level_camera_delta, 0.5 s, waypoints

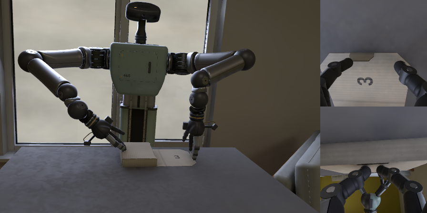R -129 379 1016, 76 64 14, -19 1 98, 8, tips 0 -13 145, 23 102 129, 0 12 147, -23 103 129. L 168 395 1049, 0 100 7, 8 7 -99, 64, tips 0 42 145, 23 -100 132, 0 -40 146, -23 -102 129. Base. Camera 1255, 1 19 98, 100 -7 0

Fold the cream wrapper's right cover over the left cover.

R500505500501500501506t500494502i500500500m500500500r500500500 L520518525488474498501t500500500i500497497m500500501r500500500 B500500500
